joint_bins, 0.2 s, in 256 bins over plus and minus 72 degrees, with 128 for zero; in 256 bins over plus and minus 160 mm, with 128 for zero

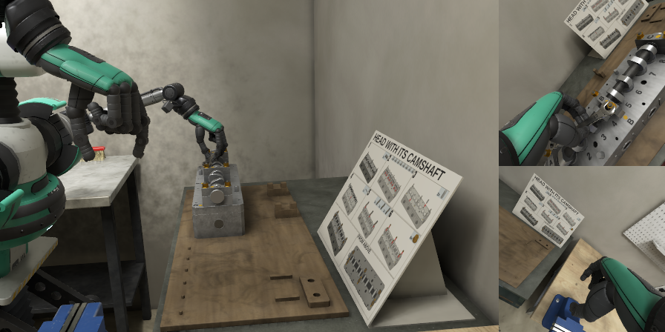R joints 117 88 -52 120 -81 106 -147, 348 -347 1215, 0 0 -100, 100 1 0, 30, tips 15 16 125, 15 78 126, 6 44 74, -10 40 66, -22 39 59. L joints 122 101 -99 114 91 -66 -5, 449 435 1014, 4 5 -100, -96 29 -2, 8, tips 15 -35 124, 24 -58 125, 6 -58 125, -10 -43 56, -22 -42 51. Torso joints 221. Base. Camera 492 -944 1341, 5 97 -26, 100 -6 -5

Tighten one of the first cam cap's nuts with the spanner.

128 128 128 128 128 128 128 81 128 128 128 128 128 128 128 128 128 128 128 128 128 128 128 128 128 128 127 129 128 127 1 128 128 128 128 128 128 128 128 128 128 128 128 128 128 128 128 128 128 128
